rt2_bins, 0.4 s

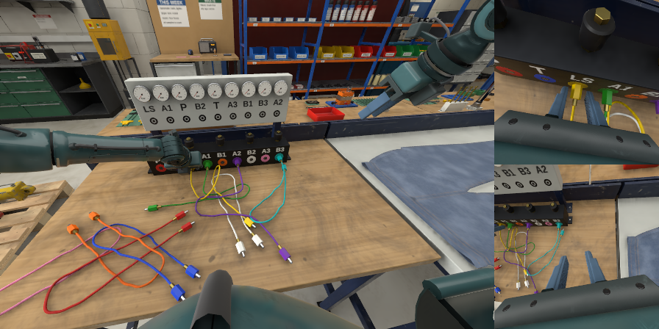R 459 -372 300, 51 14 -85, 25 -97 0, 32. L 628 129 45, 61 -2 -79, -1 -100 1, 32. Base. Camera 113 -13 456, 77 -11 -63, -15 -99 0

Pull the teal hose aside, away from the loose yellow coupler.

0 129 135 115 125 135 119 180 122 129 135 128 128 128 180 128 128 128
